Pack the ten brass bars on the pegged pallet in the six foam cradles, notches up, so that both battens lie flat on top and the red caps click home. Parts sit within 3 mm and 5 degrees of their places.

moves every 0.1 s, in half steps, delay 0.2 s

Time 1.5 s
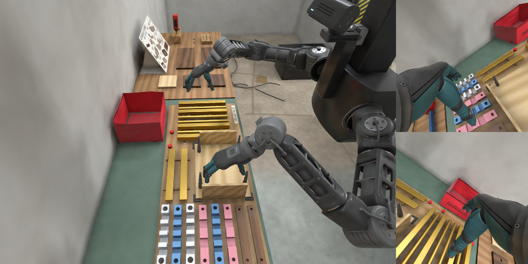C544 R506665492501600500400501498096t515488623i521606624m504606625r487607622e581651559 L524657364499600500600501501096t515512623i521394624m504394625r487393622e612652316

hold
Lm500502500
Li498500500m500519499r500511501
Li496500500m500544485r500542494
Li495500500m501556462r502564467
Lm502543456r503552448
Li498500500m502519468r503525455
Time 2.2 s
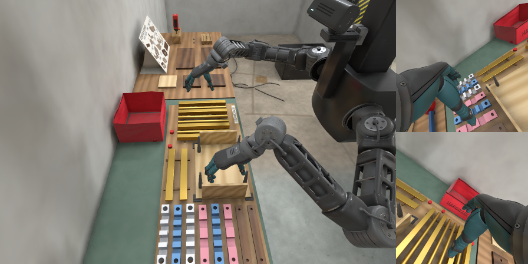C544 R506665492501600500400501498096t515488623i521606624m504606625r487607622e581651559 L524657364499600500600501501087t515512623i518395624m504426618r487421621e612652316

Lr501503475
Lm501501494r500500492
Lm500500495r500500496
hold
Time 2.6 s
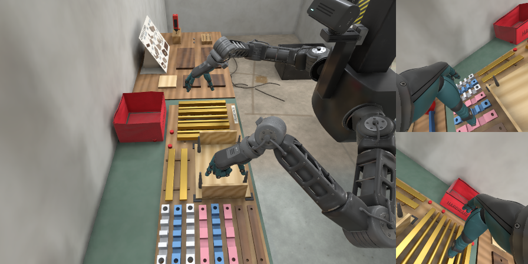C544 R506665492501600500400501498096t515488623i521606624m504606625r487607622e581651559 L524657364499600500600501501072t515512623i516395624m506456579r490460569e612652316

R500502496498500499500
R500508489493498497500
R503512482489498496500
R504516474483496494500e502508501
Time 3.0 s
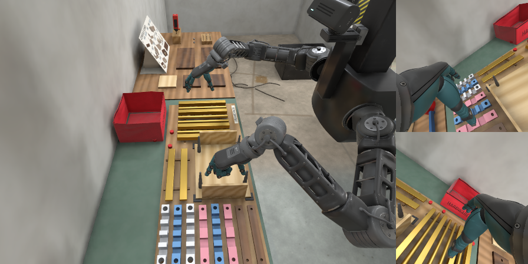C544 R506665491501600499400501498096t515488623i521606624m504606625r487607622e581651559 L524657364499600500600501501072t515512623i516395624m506456574r490460566e612652316

R504518465477496493500e502508501
R506520462473496492500e504514501
R509522454468496488500e504514501
R512522447463498486500e503516499
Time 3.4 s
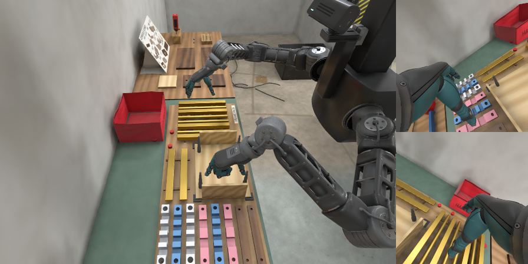C544 R507668486505599487400504496096t515488623i521606624m504606625r487607622e581653559 L524657364499600500600501501072t515512623i516395624m506456574r490460566e612652316

R513520443459500485500e504520500
R512514440453500482500e506524500
R512508438448502478500e508526501
R512502438443506474500e508526501
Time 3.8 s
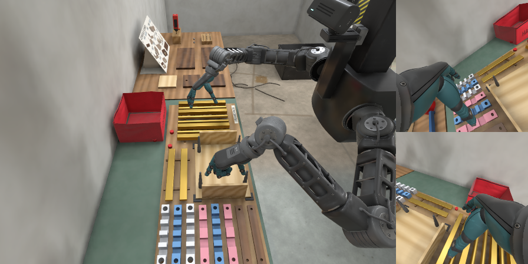C544 R510672471516589458401514491096t515488623i521606624m504606625r487607622e582657559 L524657364499600500600501501072t515512623i516395624m506456574r490460566e612652316

R512496440438510470500e510528502
R507488447434512466500e513534500
R500476455431516463500e515534501
R496464464429518461500e514530503
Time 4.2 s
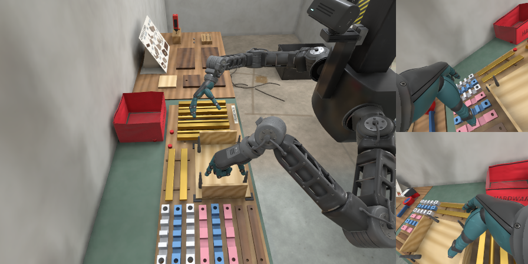C544 R512671457527558424405528487096t515488623i521606624m504606625r487607622e584662559 L524657364499600500600501501072t515512623i516395624m506456574r490460566e612652316

R494452476429520461500e516524508
R495440492432520459500e517518511
R499430502436516461500e518510515
R507420509439512464500e516502519
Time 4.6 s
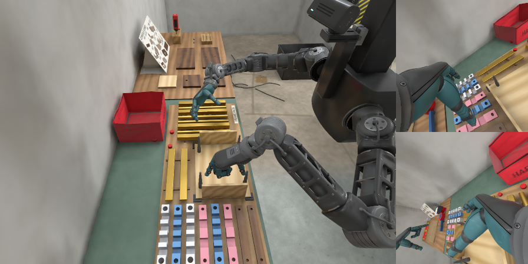C544 R511662449526511404412544481096t515488623i521606624m504606625r487607622e587669559 L524657364499600500600501501072t515512623i516395624m506456574r490460566e612652316

R511418517441510463500e516496521
R511420523444510462500e517492523
R504428529445510458500e517490523
R496436535447510452500e516490521
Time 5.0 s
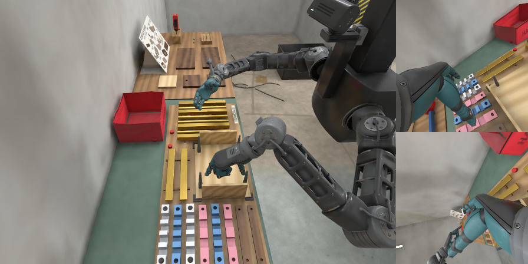C544 R512641452509455411425556464096t515488623i521606624m504606625r487607622e590669563 L524657364499600500600501501072t515512623i516395624m506456574r490460566e612652316

R483448540446512444500e513488518
R468460546442514433500
R450476547436516420500
R434494550428518409500
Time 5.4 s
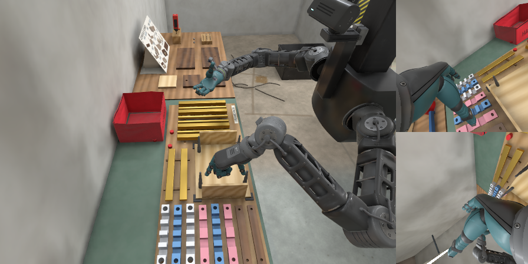C544 R508627461477426437444563446096t515488623i521606624m504606625r487607622e593666568 L524657364499600500600501501072t515512623i516395624m506456574r490460566e612652316

R430516550422520400500
R438538545421522398500
R454556538423524398500e484482492
R474570531426526402500e482474491
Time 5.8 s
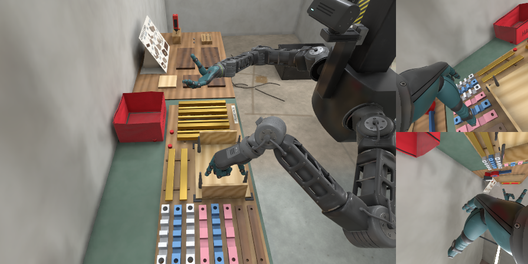C544 R494627473428434479472555421096t515488623i521606624m504606625r487607622e592663568 L524657364499600500600501501072t515512623i516395624m506456574r490460566e612652316

R492580522429528405500e484476492
R511584515435532407500e485478490
R531582508440536409500e485478490
R548576503447540414500e485474490
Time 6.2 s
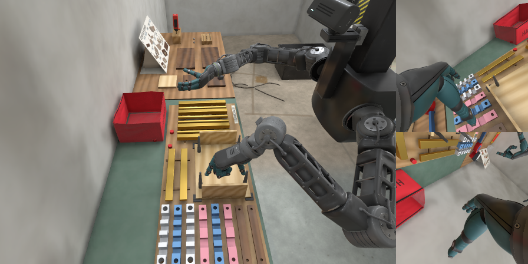C544 R487647482403509521481513403096t515488623i521606624m504606625r487607622e589659566 L524657364499600500600501501072t515512623i516395624m506456574r490460566e612652316

R559570501454542418500e486478491
R561554502459542427500e487480489
R554540503466544438500e491482495
R543524505471546451500e490480492
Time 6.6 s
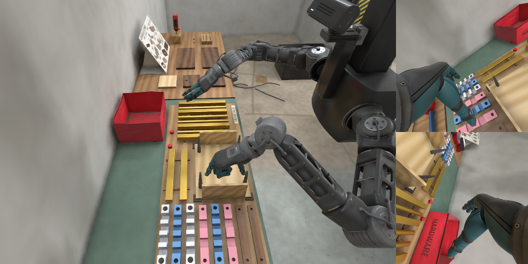C544 R500665483437572530454496411096t515488623i521606624m504606625r487607622e586654564 L524657364499600500600501501072t515512623i516395624m506456574r490460566e612652316

R530514505474546460500e490482492
R517506506475544471500e492484493
R505502508478544479500e495488496
R499498508480544484500e495486496
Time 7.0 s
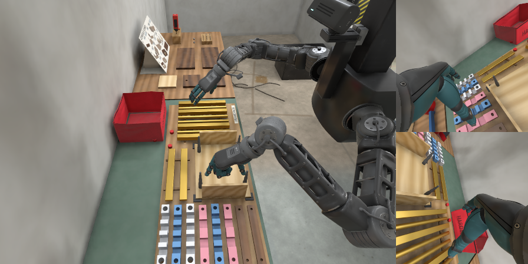C544 R509671484472592527429498430096t515488623i521606624m504606625r487607622e584650563 L524657364499600500600501501072t515512623i516395624m506456574r490460566e612652316

R495496509481542489500e494488493
R492494510482538491500e497492497
R490494509485534494500e497492497
R491494507486532497500e497492497
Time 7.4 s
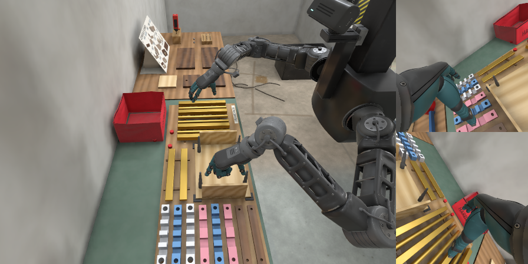C544 R510671485493598516408500460096t515488623i521606624m504606625r487607622e583647562 L524657364499600500600501501072t515512623i516395624m506456574r490460566e612652316

R492496505488530498500e497492497
R492494505488526498500e497490497
R492494505490522498500e497492497
R493496506493518497500e497494497
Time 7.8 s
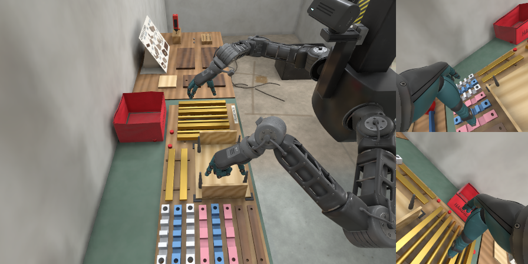C544 R509670487498600508402499481096t515488623i521606624m504606625r487607622e582646561 L524657364499600500600501501072t515512623i516395624m506456574r490460566e612652316

R496496505494514498500e500498500
R497498503496510500500
R497500501496508500500
hold
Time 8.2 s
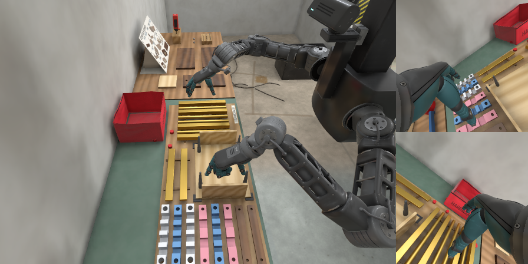C544 R507669488500600501400500496096t515488623i521606624m504606625r487607622e582644561 L524657364499600500600501501072t515512623i516395624m506456574r490460566e612652316

hold
Rt500502501i500498501m500498500r500498500 L491502478500492500500t500498501i500502501
Rt500511501i500488501m500488500r500488500 L481506454500482500500t500488501i499511501
L470512431500472500500i499511501
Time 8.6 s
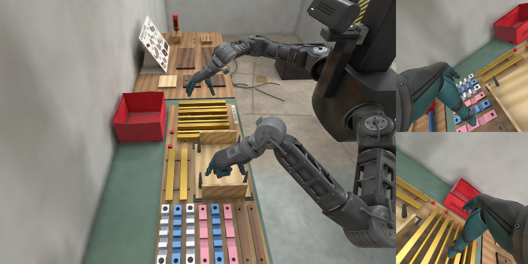C544 R507669488500600500400500499096t515488623i521606624m504606625r487607622e582645561 L523657364499600500600501502072t515512623i516395624m506456574r490460566e613652316

Rt500513500i500488500m500488500r500489500 L465514416500464500500t500487501i500514501
Rt500512500i500489500m500488500r500488500 L462514407500462500500i500513500
Rt500513500i500488500m500488500r500488500 L462514407500462500500t500495499i500513500
Rt500514500i500488500m500488500r500488500 L462516409498462499500t500491500i500511500
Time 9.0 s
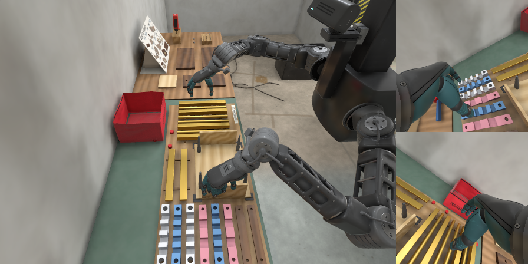C544 R507669488500600500400500498076t515501624i521592625m504593625r488594622e582645561 L517659348499600500597501524051t515498625i515409625m506456574r490460566e613652315

Rt500512500i500489500m500488500r500488500 L462516409498462499500t500490500i500512500
Rt500510500i500488500m500488500r500488500 L462514409498462499500t500490500i500512500
Rt500509500i500488500m500488500r500488500 L462514409500462500500t500491500i500512500
Rt500509500i500494500m500495500r500495500 L462520413499464502500t500491500i500505500
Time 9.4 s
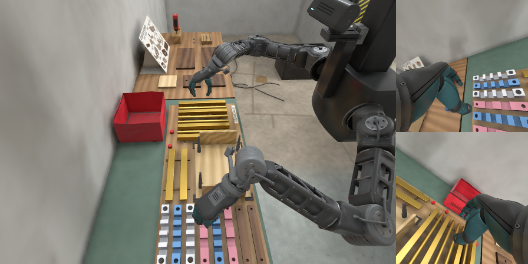C544 R507669488500600500400500498048t515515624i521578626m504579625r488580622e582645561 L509662330500600500588500547036t515490625i515422626m506456574r490460566e610652317

Rt500507500i500495500m500495500r500495500 L466524421497468501500t500491500i500505500
Rt500503500m500496500r500496500 L477522447498480499500t500493500i500501500
Rt500499500m500499500 L488514474t500494498i501510498m500500499r500500499
Rt500505499i500496499m500498499 L497508490t500495500i500501500m500500501
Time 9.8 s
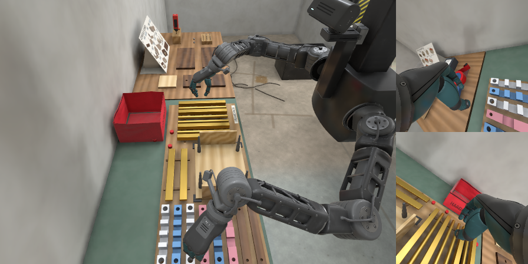C544 R507669488500600500400500498028t515526624i521568626m504569625r488570622e582645561 L501666312500600501572499569020t515480625i515432626m506457574r490460566e603653321

Rt499500500i500499500m500499500 Lt500493498i500507498m500500499
Rt500504499i500498499 L500500500t501486497i502511497m500500497r500500497
Rt501507498i500497499m500497499 Lt500499500i500497500m500499500r500500501
Rt500500501i500501500m500499500 Lm500500501r500500501
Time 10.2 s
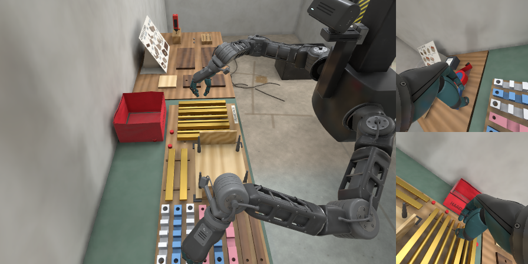C544 R507669488500600500400500498021t515529624i521564625m504566625r488566622e582645561 L500669308500600501570499571011t515473624i516437625m506457574r490460566e602653322

Rt500498501
Rm500501501 B504500500
B515500500
B525500500
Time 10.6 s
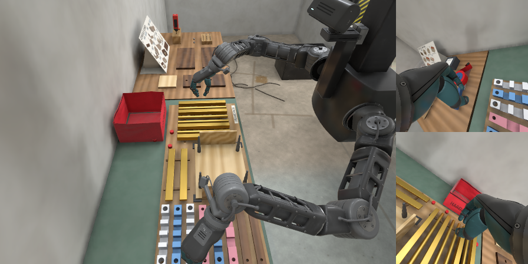C544 R507669488500600500400500498020t515529624i521565625m504565625r488566622e582645561 L500668308500600500570500571011t515471624i516435625m506456574r490460566e602653322

B525500500
B514500500
L506504500
hold
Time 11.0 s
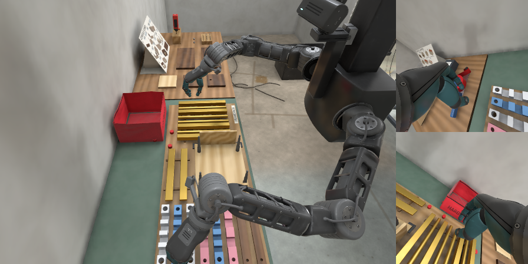C544 R497668488499600500400499498022t515528624i521565625m504565626r488566622e573645561 L489668308500600500570500571011t515472624i516435625m506456574r490460566e594653322

hold
hold
hold
hold
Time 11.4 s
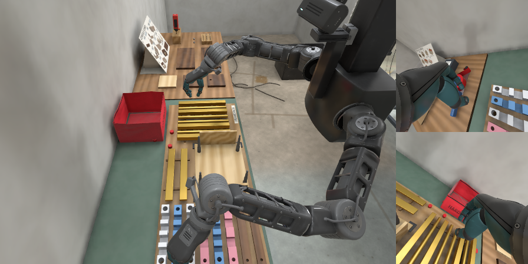C544 R498669487500600500400500498022t515528624i521565625m504565626r488566622e573645561 L491669308500600500570500571011t515472624i516435625m506456574r490460566e593653322

hold
hold
hold
L491516514501490503500
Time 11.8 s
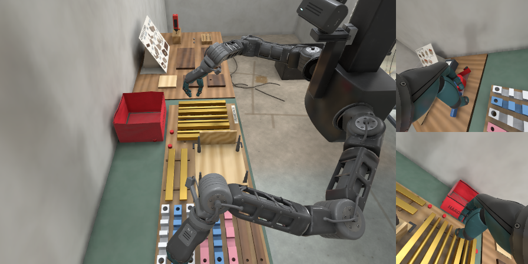C544 R498669488500600500400500498022t515528624i521565625m504565626r488566622e573645561 L491669308500600500570500571011t515472624i516435625m506456574r490460566e593653322

L482532530500480504500
L472546545502470507500
L466554551504464508500
L465558553502462507500
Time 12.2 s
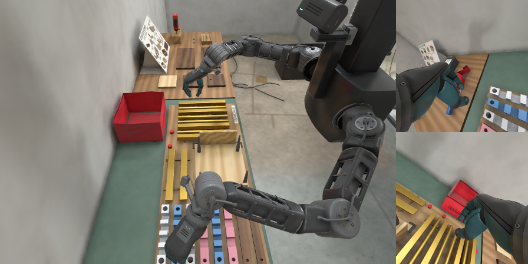C544 R498669487500600500400500498022t515528624i521565625m504565626r488566622e573645561 L488673312498600501563501578011t515472624i516435625m506456574r490460566e592654323

L465556553502464507500
L465558553501464509500
L465558553503462510500
L467558554503462510500
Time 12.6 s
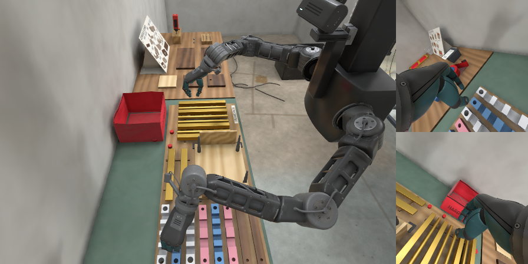C544 R498669487500600500400500498022t515528624i521565625m504565626r488566622e573645561 L481684322492600502542501591011t515472624i516435625m506456574r490460566e583660332

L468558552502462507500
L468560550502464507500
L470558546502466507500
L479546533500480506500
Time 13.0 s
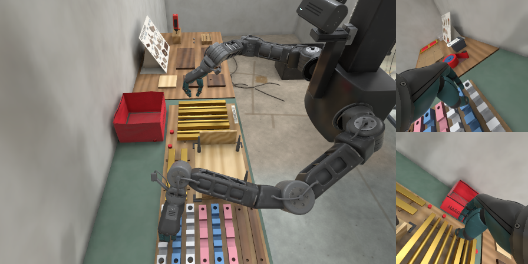C544 R498669487500600500400500498022t515528624i521565625m504565626r488566622e573645561 L473698335485599501511501599011t515472624i516435625m506456574r490460566e574664345

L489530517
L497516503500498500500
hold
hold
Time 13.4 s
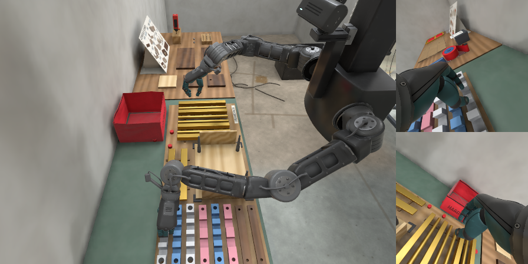C544 R498669488500600500400500498022t515528624i521565625m504565626r488566622e573645561 L469707341482598499499500600011t515472624i516435625m506456574r490460566e569665356

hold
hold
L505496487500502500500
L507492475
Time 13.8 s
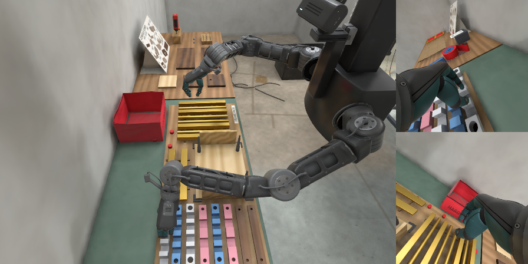C544 R498669488500600500400500498022t515528624i521565625m504565626r488566622e573645561 L468707341482598500498500600011t515472624i516435625m506456574r490460566e568665357

L511496466
L511502466e512498474
L506506479
L501504492
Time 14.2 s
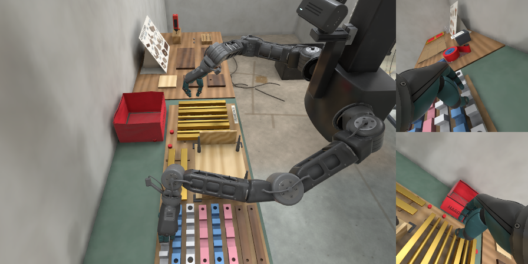C544 R498669487500600500400500498022t515528624i521565625m504565626r488566622e573645561 L470706336482598500499500600011t515472624i516435625m506456574r490460566e570666354

hold
hold
hold
L501512498
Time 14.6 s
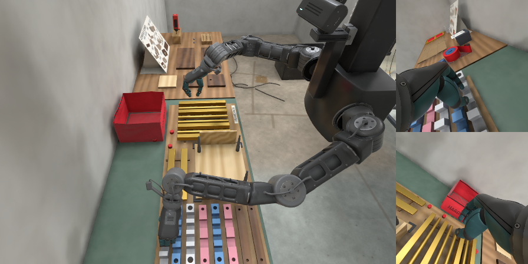C544 R498669488500600500400500498022t515528624i521565625m504565626r488566622e573645561 L471707334482598500499500600011t515472624i516435625m506456574r490460566e571665352

L500526500499500502500
L502532501
L502532501
L500528500
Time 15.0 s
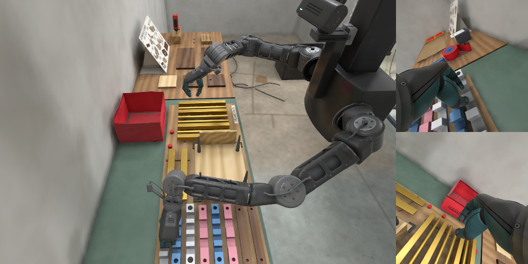C544 R498669487500600500400500498022t515528624i521565625m504565626r488566622e573645561 L471710334481598500499500600011t515472624i516435625m506456574r490460566e571666352

L498520499
hold
L500504500
hold
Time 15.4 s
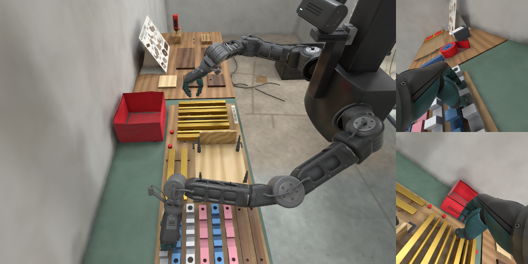C544 R498669488500600500400500498022t515528624i521565625m504565626r488566622e573645561 L471716334481598499499500600011t515472624i516435625m506456574r490460566e571669353

hold
Lt500495500i500503500
hold
hold
Lt500496500i500503500
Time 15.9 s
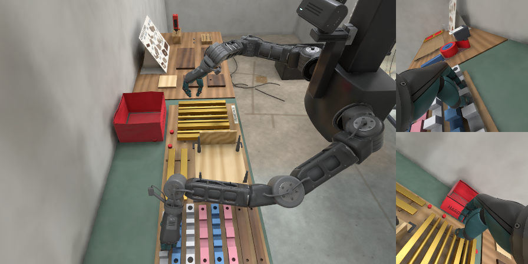C544 R498669487500600500400500498022t515528624i521565625m504565626r488566622e573645561 L471716334481598499499500600010t515471624i516435625m506456574r490460566e571669353

Lt500496500
Lt500498500i500503500
Lt500498499i500502499
Lt500494498i500506498m500500498r500500498
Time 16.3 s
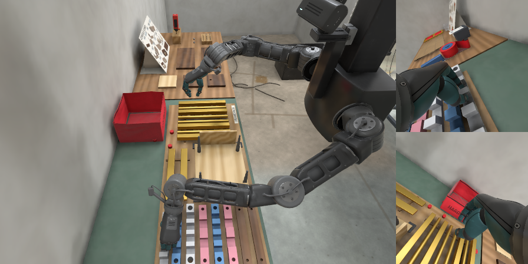C544 R498669487500600500400500498022t515528624i521565625m504565626r488566622e573645561 L471716334481598499499500600004t515466625i516438625m506456574r490460566e571669353

Lt501489496i501510497m500500497r500500497
Lm500500497
Lm500500497r500500497
Lm500500497r500500497
Lm500500497
Lm500500497r500500497
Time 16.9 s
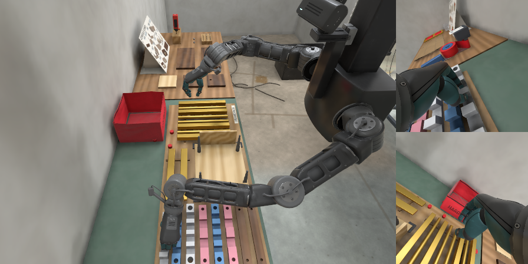C544 R498669487500600500400500498022t515528624i521565625m504565626r488566622e573645561 L471716334481598499499500600003t515465624i515439625m506456571r490460563e571669353

hold
L500496500i502510497m500500497r500499497
L500484500
L500466500
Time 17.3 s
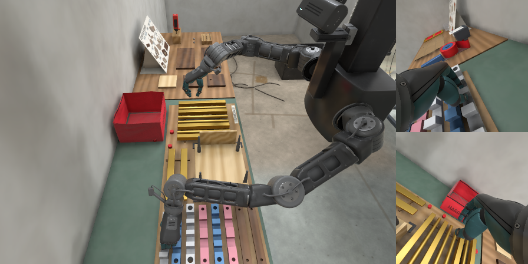C544 R498669487500600500400500498022t515528624i521565625m504565626r488566622e573645561 L471716334481598499499500600003t515465624i515439625m507456567r490460559e571669353

L499438502500504500500m500499497r500499499
L502412505500512500500
L508400518500524500500
L518402532501532498500r499499499e524480453
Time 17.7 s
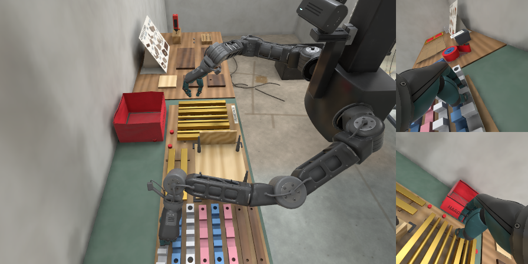C544 R498669488500600500400500498022t515528624i521565625m504565626r488566622e573645561 L471706334481598500501500600003t515465624i516439625m507455564r490458557e571667352

L530418556501536498500
L538438576501538498500
L543464591501540498500
L547480597501538498500
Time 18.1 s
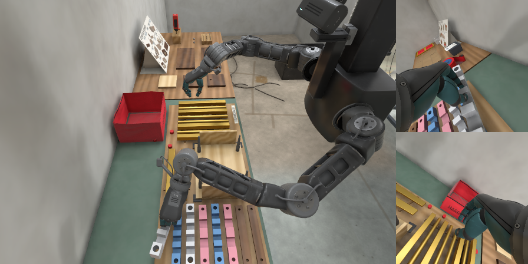C544 R498669487500600500400500498022t515528624i521565625m504565626r488566622e573645561 L476686343482598504525501597003t515465624i516439625m507455563r489457556e576663342

L551490598500538500500e522512481
L551492598500538500500
L548494599503538499500
L547494601503538497500
